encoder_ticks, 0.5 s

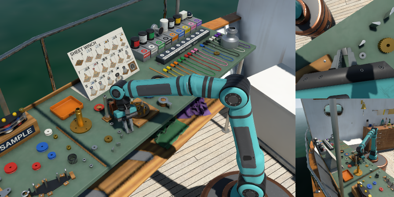R joints -36 13 95 13 87 38, 567 429 15, -34 2 -94, 7 100 0, 18. Base. Camera -420 991 1168, 63 -44 -64, -57 -82 0
1637,2201,3127,2192,3041,2475,18,0,0,2048

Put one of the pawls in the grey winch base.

1614,2163,3152,2119,2952,2508,0,0,0,2048
